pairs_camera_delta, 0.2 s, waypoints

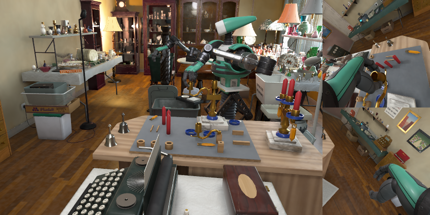R -28 -378 2024, -24 95 21, -90 -14 -40, 40, tips 15 19 124, 24 74 125, 6 74 126, -10 40 65, -21 39 60. L 168 -134 1455, 0 96 27, 89 -12 44, 24, tips 15 -26 124, 24 -65 125, 6 -65 125, -10 -43 56, -22 -42 51. Base. Camera 609, 0 -95 -32

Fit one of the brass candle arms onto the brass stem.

R: position x=+1 y=+0 z=+0 rotation rx=+0.3 ry=+0.1 rz=-0.4 grip=+1 thumb thumb_x=+0 thumb_y=-1 thumb_z=+0 index index_x=+0 index_y=+1 index_z=+0 middle middle_x=+0 middle_y=+1 middle_z=+0 ring ring_x=+0 ring_y=+0 ring_z=+0 little little_x=+0 little_y=+0 little_z=+0 | L: position x=+0 y=+13 z=+4 grip=-14 thumb thumb_x=+2 thumb_y=-25 thumb_z=-8 index index_x=-2 index_y=+11 index_z=-4 middle middle_x=-1 middle_y=+12 middle_z=-5 ring ring_x=+0 ring_y=+1 ring_z=+1 little little_x=+0 little_y=+0 little_z=+0 | base forward=-1 left=+0 turn_left=+0.0
